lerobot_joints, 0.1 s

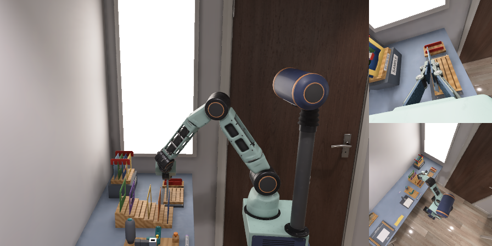R joints -5 28 -18 117 -67 45 -49, 468 -286 131, 6 -77 -64, -100 -7 0, 5. Torso joints 315. Base. Camera 259 1279 850, 8 -96 -27, -100 -8 1
{"j1.pos": -5.2, "j2.pos": 28.4, "j3.pos": -17.5, "j4.pos": 117.0, "j5.pos": -67.3, "j6.pos": 44.6, "j7.pos": -49.4, "grip.pos": 3, "t1.pos": 314.9, "forward.pos": 0.0, "left.pos": 0.0, "turn_left.pos": 0.0}

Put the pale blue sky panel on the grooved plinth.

{"j1.pos": -5.2, "j2.pos": 28.3, "j3.pos": -17.5, "j4.pos": 117.0, "j5.pos": -67.1, "j6.pos": 44.7, "j7.pos": -49.6, "grip.pos": 12, "t1.pos": 314.9, "forward.pos": 0.0, "left.pos": -0.1, "turn_left.pos": 0.0}
